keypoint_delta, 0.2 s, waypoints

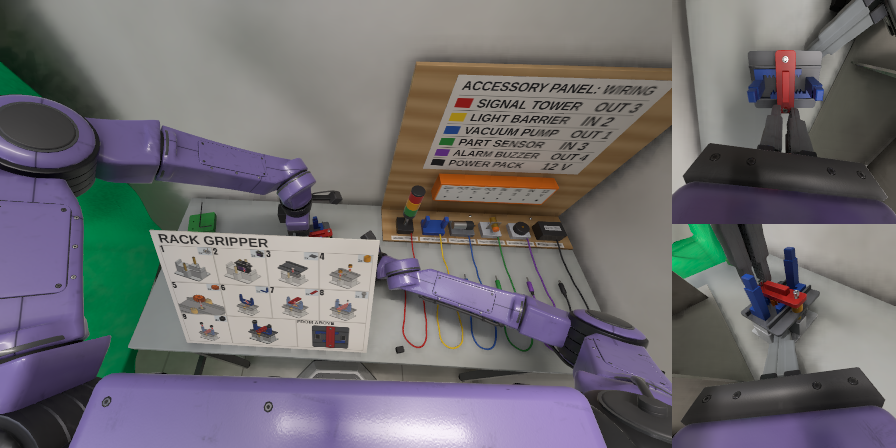R -5 667 335, -76 42 49, 54 0 84, 0. L -87 613 359, 0 100 0, 4 0 -100, 12. Base. Head 1 58. Camera 1538, 0 84 54, 100 0 0

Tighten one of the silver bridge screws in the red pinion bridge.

R500503500498502496503502503 L502500495521500507481500491 B500500500
